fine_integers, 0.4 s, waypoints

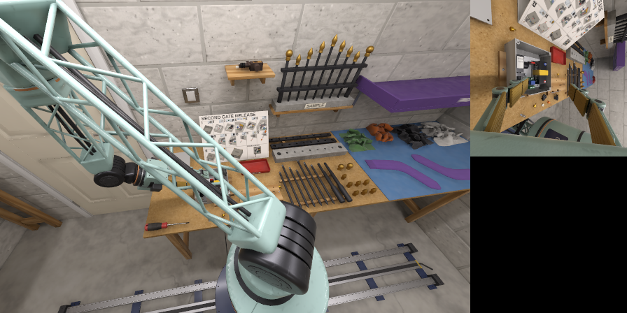R 460 -97 991, -38 -70 -60, -52 -37 77, 113. Base. Head -51 47. Camera 31 148 1652, 43 -53 -73, -77 -63 0
46002,-9681,99086,20466,-8441,-1184,11293,0,0,0,-8828,8201

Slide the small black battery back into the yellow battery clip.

44905,-13866,97868,23791,-3569,-2761,11293,9,17,2,-8828,8201
